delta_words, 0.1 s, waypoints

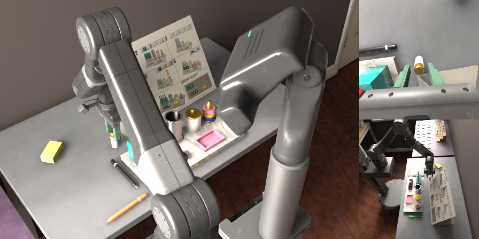R -238 1063 1116, 0 100 0, -58 0 81, 40. Base. Camera 1926, -1 67 74, 100 2 0

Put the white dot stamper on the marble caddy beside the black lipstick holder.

R down 18 tipaway 0 close 40 B500500500
